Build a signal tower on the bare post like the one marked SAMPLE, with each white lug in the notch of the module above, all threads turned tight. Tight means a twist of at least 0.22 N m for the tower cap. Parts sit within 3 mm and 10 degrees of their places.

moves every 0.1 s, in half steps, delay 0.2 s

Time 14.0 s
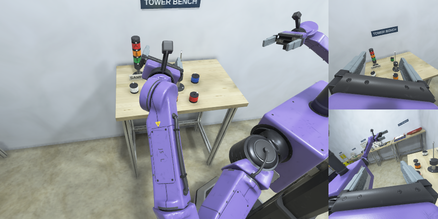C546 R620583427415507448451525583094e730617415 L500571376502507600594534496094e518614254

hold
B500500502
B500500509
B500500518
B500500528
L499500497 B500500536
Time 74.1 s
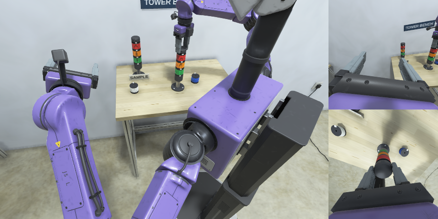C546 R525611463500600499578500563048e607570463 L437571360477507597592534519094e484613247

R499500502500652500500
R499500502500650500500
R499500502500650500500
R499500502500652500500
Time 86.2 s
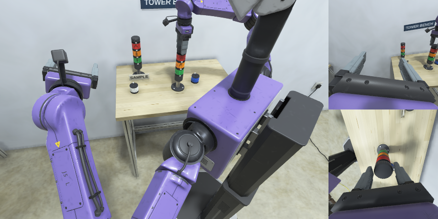C546 R524611463500600500454500589059e607568462 L436571360477507597592534519094e484613246

R502500501500352500500
R502500501500350500500
R502498501501350498500
R500500500501352498500
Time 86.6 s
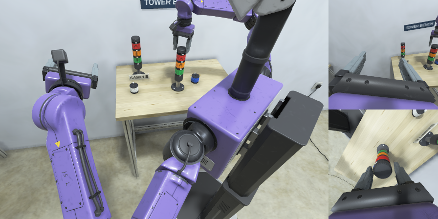C546 R524611463500600500407500538059e607568461 L436571360477507597592534519094e484613246

R500500500501360498500
R500500500500396500500
hold
hold
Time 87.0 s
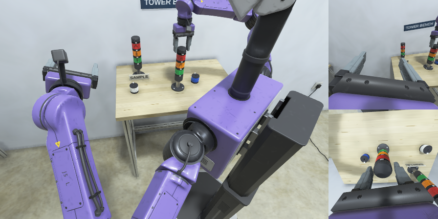C546 R524611463500600500409500459059e607567461 L436571360477507597592534519094e484613246

hold
hold
hold
R500500500500500500475
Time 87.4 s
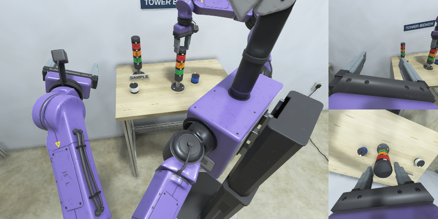C546 R524611463500600500423500437059e608567461 L436571360477507597592534519094e484613246

hold
hold
hold
R499500497500508500500
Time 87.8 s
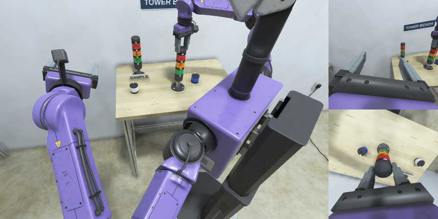C546 R524611463500600500422500437048e608567461 L437571360477507597592534519094e484613246

R499500497500546500500
R499500497500590500500
R499500497500626500500
R499500497500642500500
R499500497500650500500e498508506
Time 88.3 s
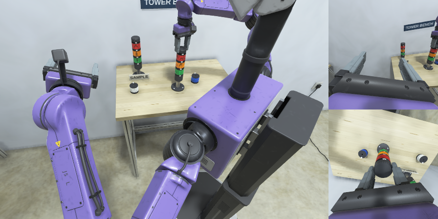C546 R524611463500600500412500452048e608567461 L437571360477507597592534519094e484613246

R499500497499652502500
R497500497499652502500
R496500498499652502500
R496500498499652502500
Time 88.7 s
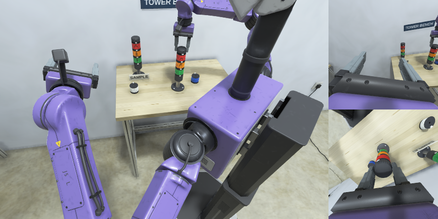C546 R525611463500600500404500528048e607568461 L437571360477507597592534519094e484613247

R496500498499652502500
R496500498501652503500
R496500498501652503500
R496500500501652503500
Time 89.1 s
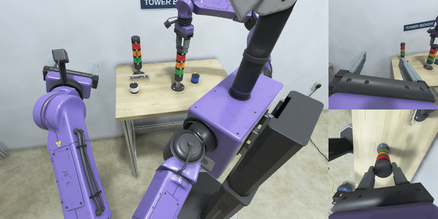C546 R525611463501600500456500590048e607569462 L437570360477507597592534519094e484613247

R496500500502654501500
R496500500502654501500
R496500500502654501500
R495500502502652501500
